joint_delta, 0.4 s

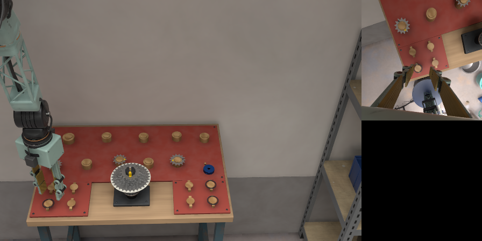R joints 6 36 132 -4 12 23, 589 -66 83, 0 -2 -100, -42 -91 1, 57. Torso joints 156. Base. Camera -514 -428 1343, 76 -5 -65, -4 -100 3

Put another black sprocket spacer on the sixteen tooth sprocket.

R488531504544469460500 B500500500
